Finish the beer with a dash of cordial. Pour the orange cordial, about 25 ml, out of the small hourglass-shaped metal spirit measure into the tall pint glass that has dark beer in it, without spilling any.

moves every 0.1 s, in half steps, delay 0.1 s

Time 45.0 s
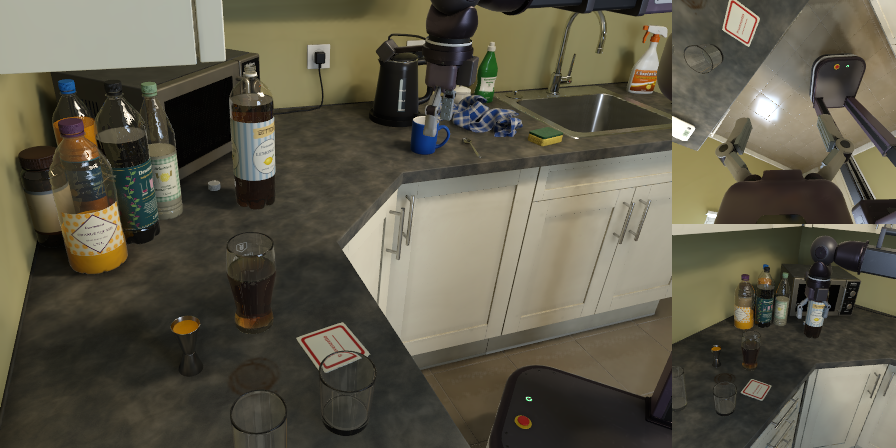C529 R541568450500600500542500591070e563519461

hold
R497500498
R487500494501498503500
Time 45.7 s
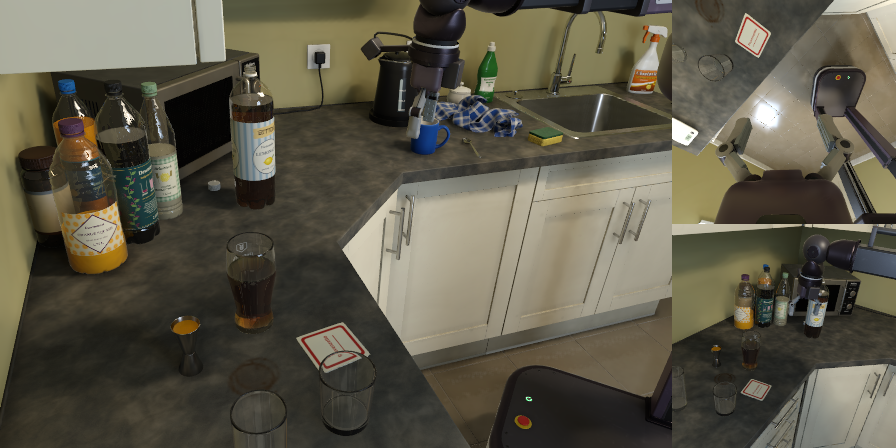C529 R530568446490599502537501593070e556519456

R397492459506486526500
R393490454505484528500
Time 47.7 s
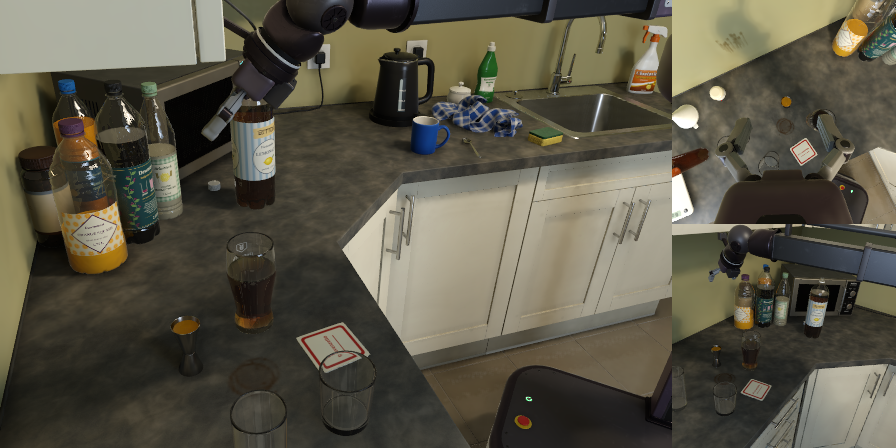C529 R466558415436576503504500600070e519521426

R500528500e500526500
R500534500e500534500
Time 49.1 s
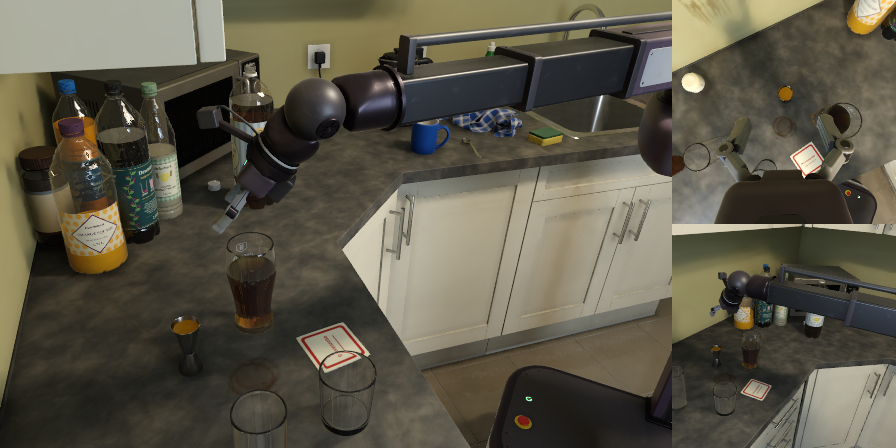C529 R466591415437578503504500600070e518553426

R502550501e500544500
R500550500e500544500
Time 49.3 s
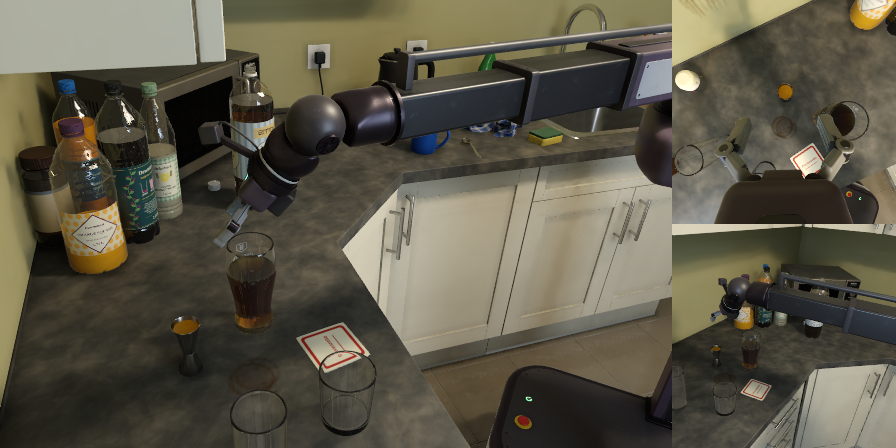C529 R466596415437578503504500600070e519558426

R500552500e498544499
R500554500e496544499
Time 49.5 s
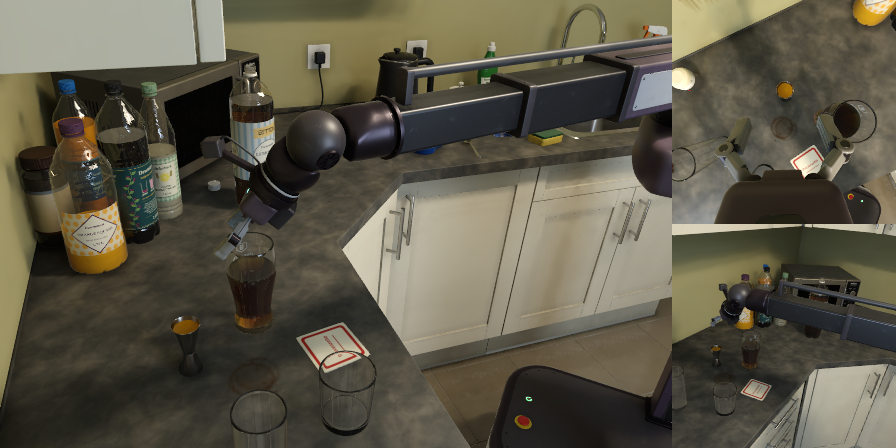C529 R466601415437578503504500600070e519563426

R499554502e497544501
R499554502e497544501
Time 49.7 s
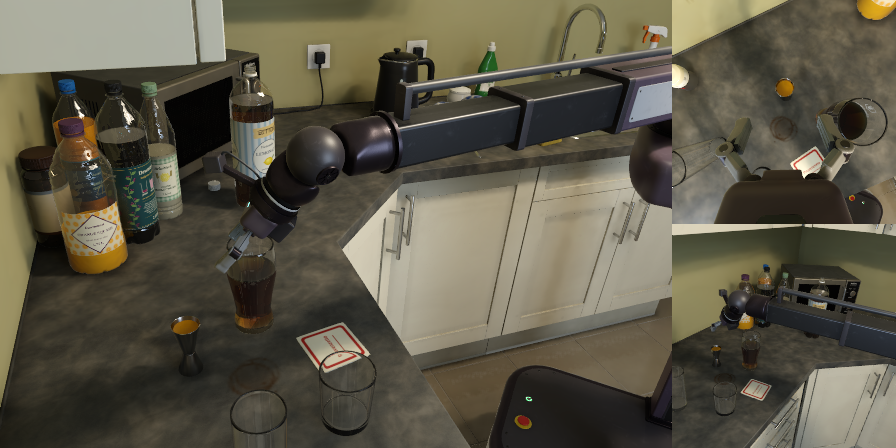C529 R466606415437578503504500600070e519568426

R500554500e498544499
R500554500e498544499
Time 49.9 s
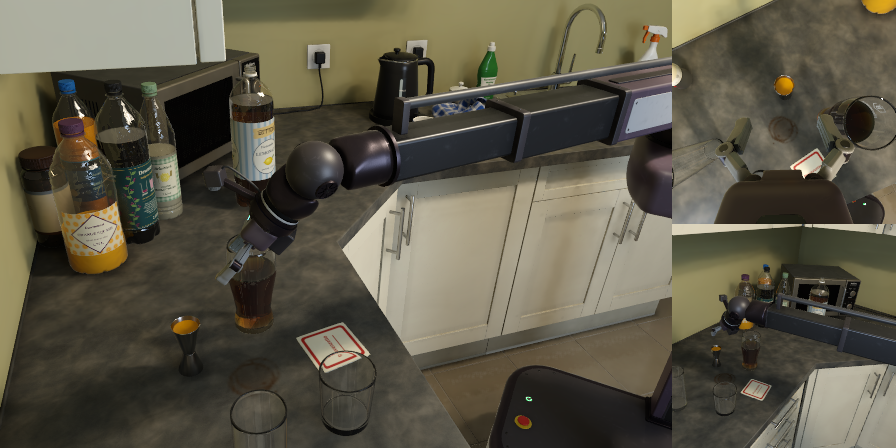C529 R466611415437578503504500600070e518573426

R500552500e498544499
R500552500e498544499
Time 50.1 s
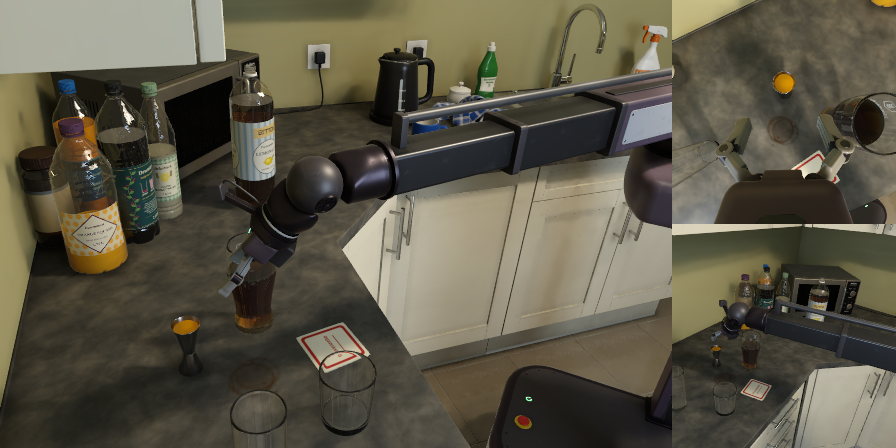C529 R466616415437578503504500600070e518578426

R500552500e498544499
R500554500e498544499
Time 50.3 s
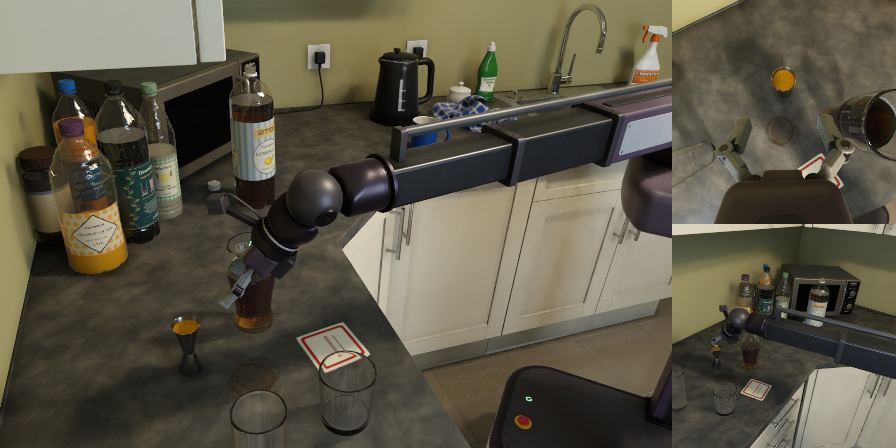C529 R466621415437578503504500600070e519583426

R500552500e498544499
R500552500e498544499
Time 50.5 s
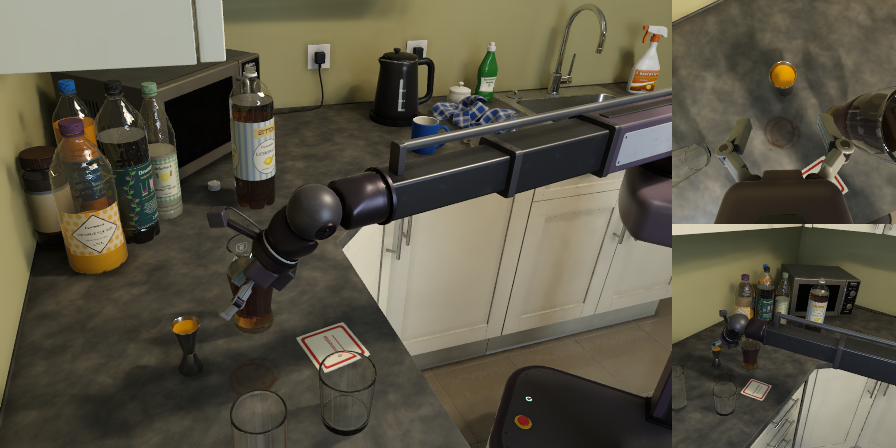C529 R466626415437578503504500600070e519588426

R500554500e498544499
R500552500e498544499
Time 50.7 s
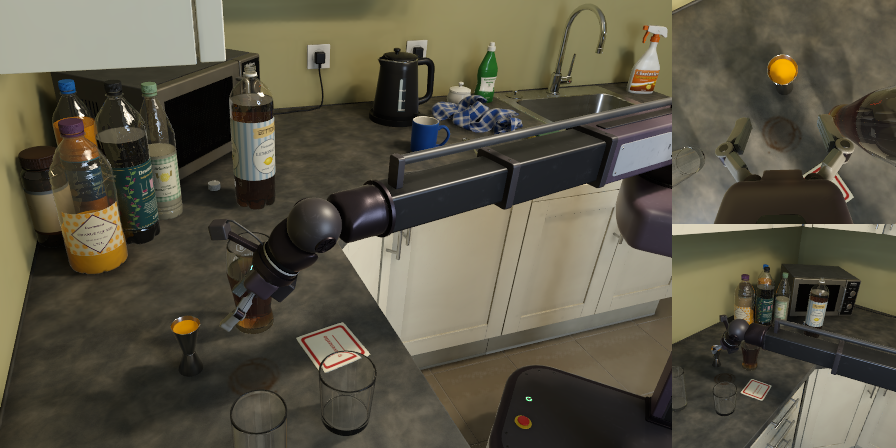C529 R466631415437578503504500600070e519593426

R500552500e498544499
R500552500e498544499
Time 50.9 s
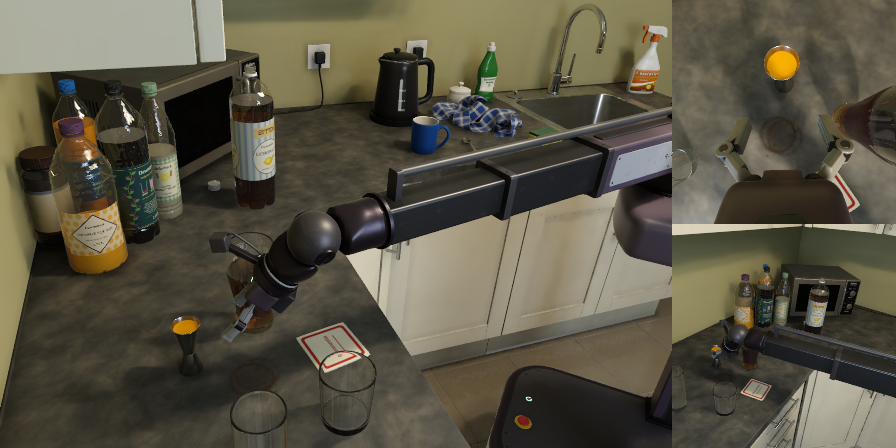C529 R466636415437578503504500600070e519598426

R500552500e497544501
R500548500e500544500
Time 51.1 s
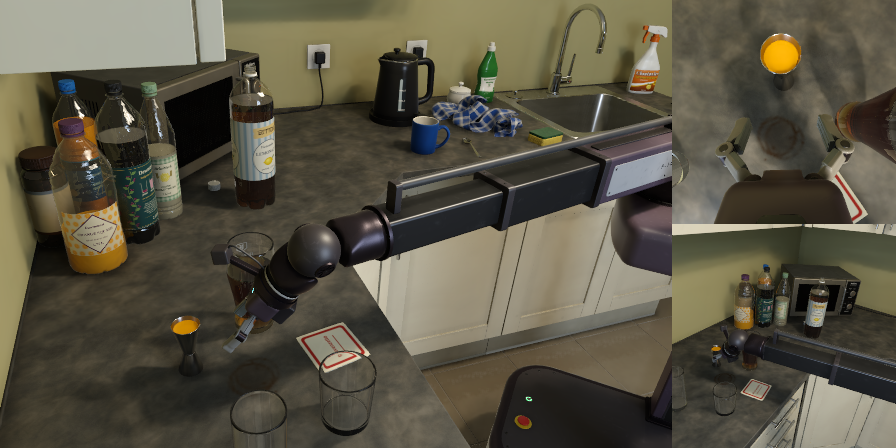C529 R466641415437578503504500600070e519603426

R500542500e503544499
R500534500e503538499
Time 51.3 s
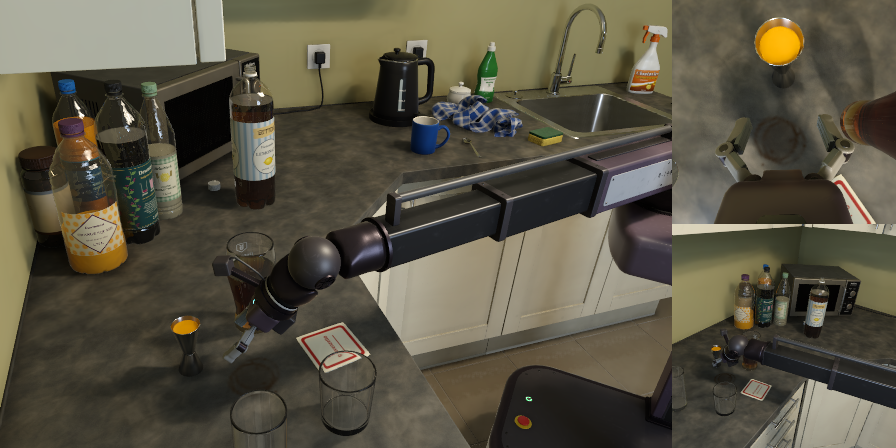C529 R466646415436577503504500600070e519608426

R500524500e500526500
R500514500e498514499
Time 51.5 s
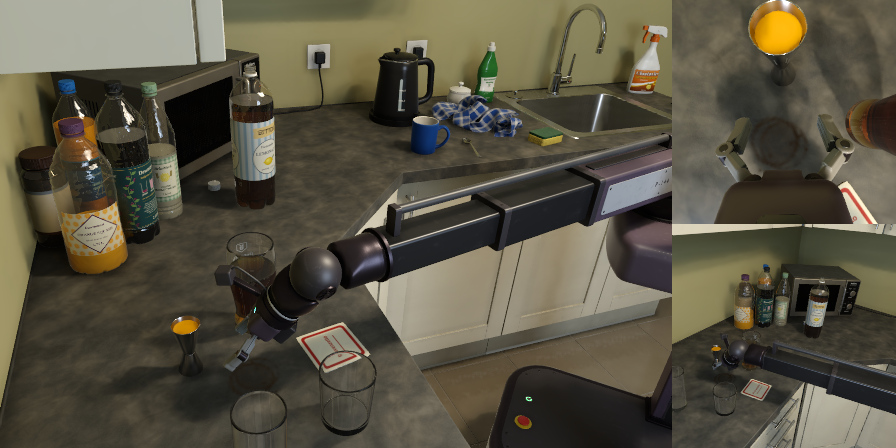C529 R466649415436576503504500600070e519611426

R500508500e498506499
Re497502501
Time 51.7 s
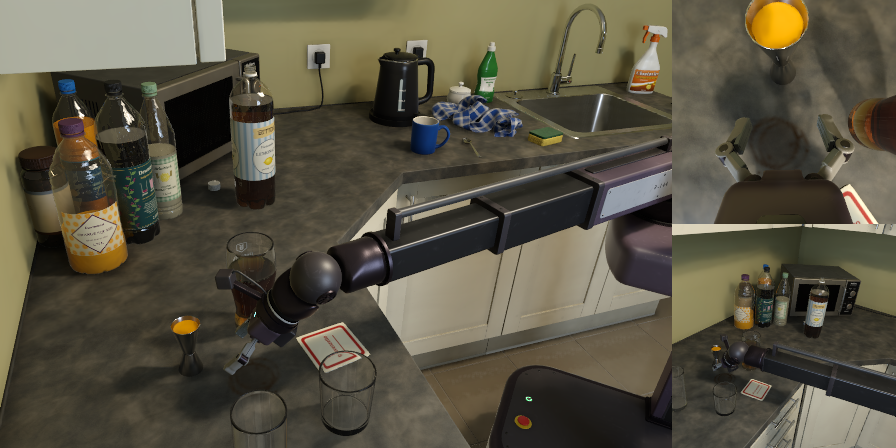C529 R466650415436576503504500600070e519612426

hold
hold
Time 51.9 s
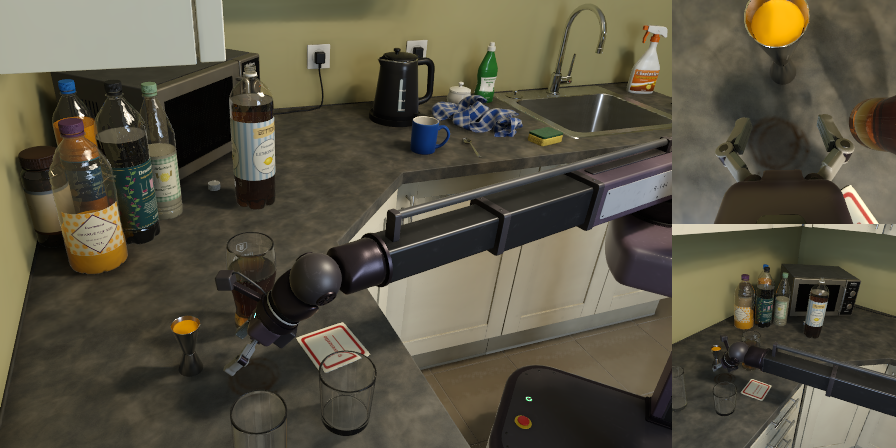C529 R466650415436577503504500600070e519612426

R494500501
R486500503
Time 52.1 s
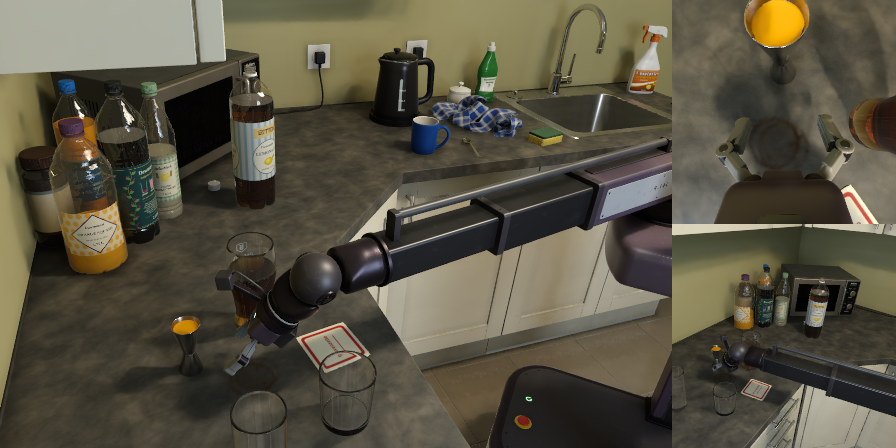C529 R466650415436577503504500600070e519612426

R474500502499500497500
R464502502
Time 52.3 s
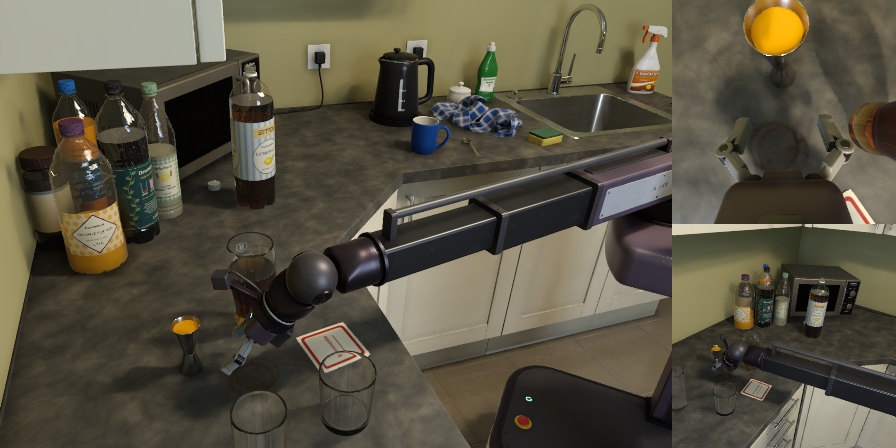C529 R463650415436577503504500600070e516612426

R457502502
R456502501
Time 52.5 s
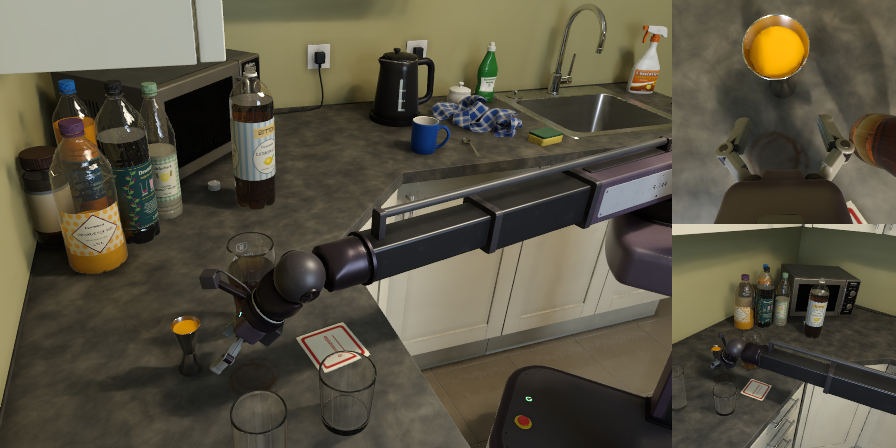C529 R459650416437577503504500600070e511612426

R457500502499502497500
R462502503499502497481
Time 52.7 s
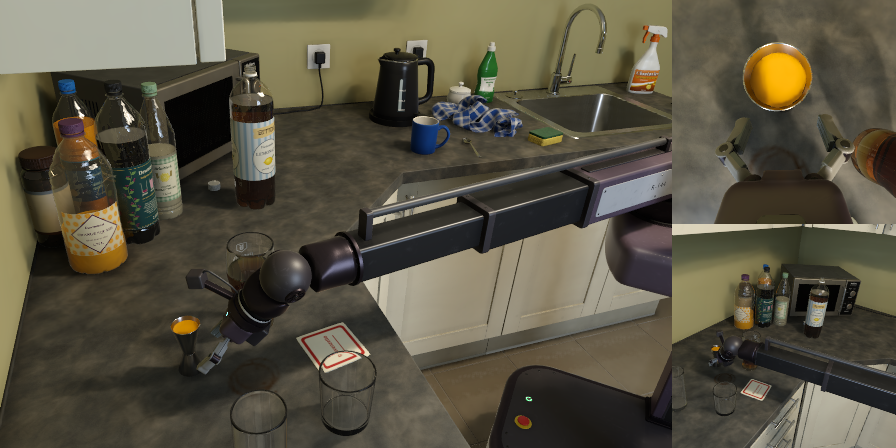C529 R454650416437578503505500600070e506612426

R472500502
R484500501
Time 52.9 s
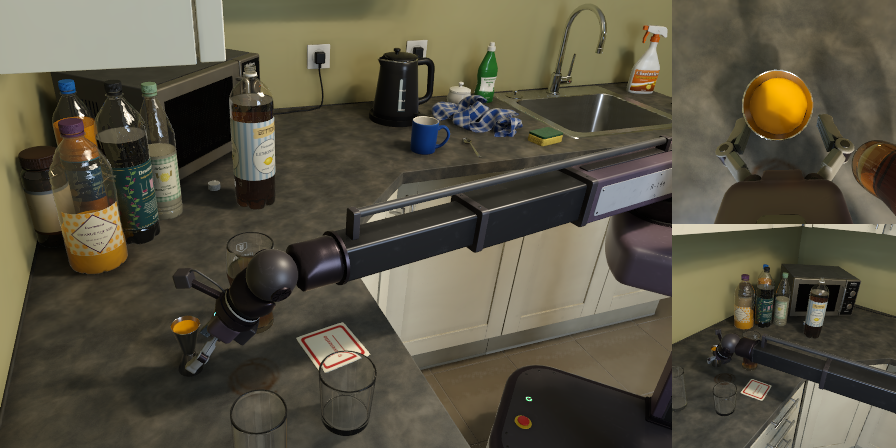C529 R451651416438578503505500600064e503612426

R493498500
hold
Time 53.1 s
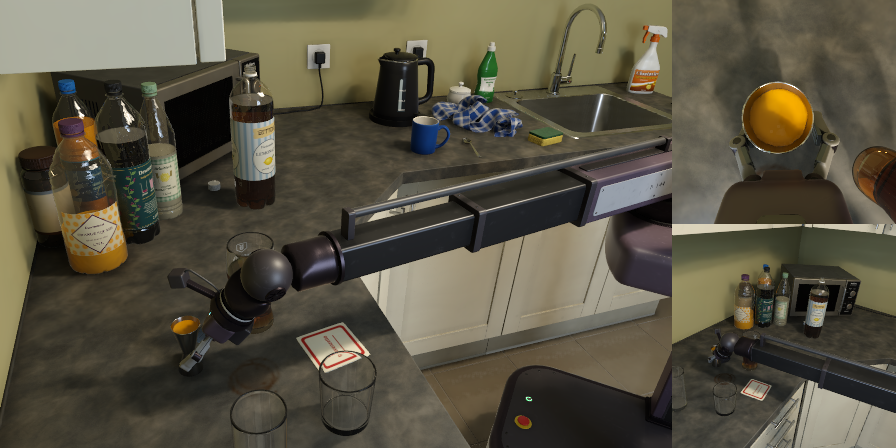C529 R450650416438578503505500600051e502612426

R500500500500500500460
R502500501500500500460
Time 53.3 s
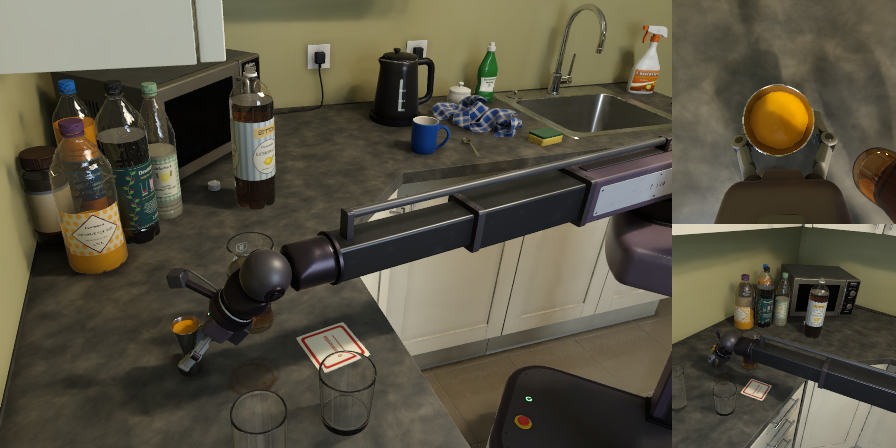C529 R450650416438578503505500600047e502612426

R500500500500500500460
R500500500500500500463
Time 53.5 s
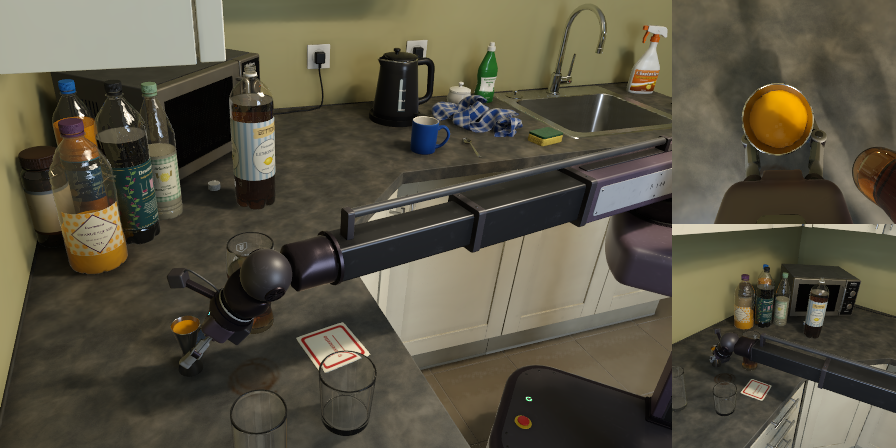C529 R450650416438578503505500600024e502612426

hold
hold
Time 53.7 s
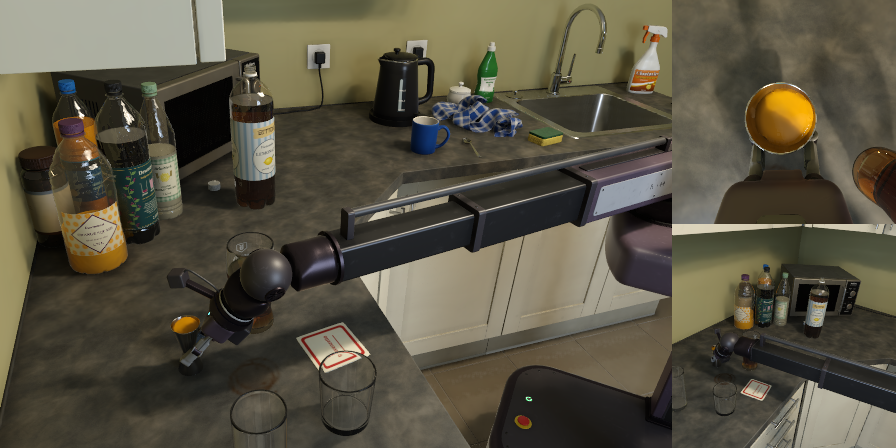C529 R450650416438578503505500600023e502612426

hold
hold
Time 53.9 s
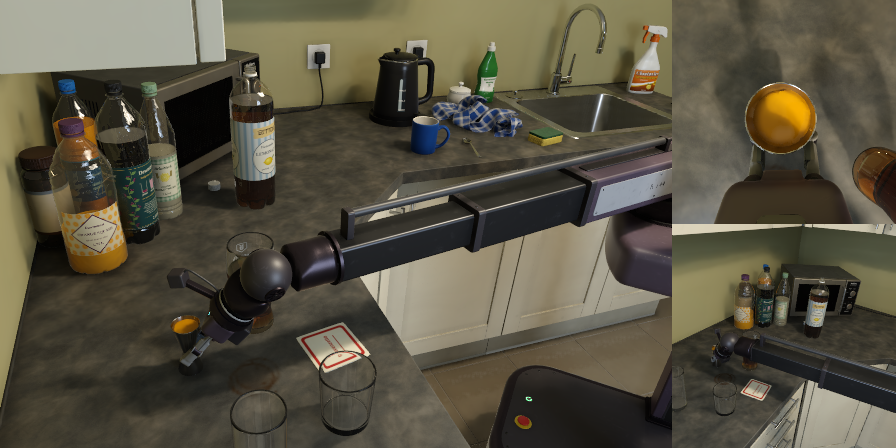C529 R450650416438578503505500600023e502612426

hold
hold
